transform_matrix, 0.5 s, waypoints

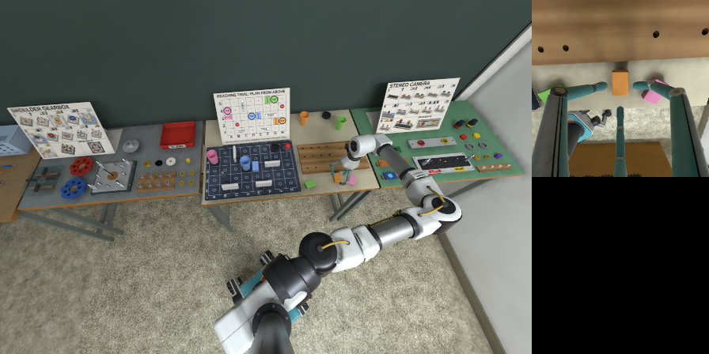R 242 -672 50, 0 0 -100, -89 -45 0, 56, tips 0 -35 199, 30 17 200, -30 17 200. Base. Head -36 62. Camera 60 -51 1031, 38 -27 -89, -59 -81 -1
matrix: 0.452 -0.892 -0.001 0.242 -0.892 -0.452 0.004 -0.672 -0.004 -0.001 -1.000 0.050; gripper: 0.056; thumb: 0.000 -0.035 0.199; index: 0.030 0.017 0.200; middle: -0.030 0.017 0.200
base: 0.000 0.000 0.000
head: -0.631 1.084

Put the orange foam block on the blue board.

matrix: 0.452 -0.892 -0.001 0.243 -0.892 -0.452 0.004 -0.671 -0.004 -0.001 -1.000 0.019; gripper: 0.057
head: -0.628 1.084
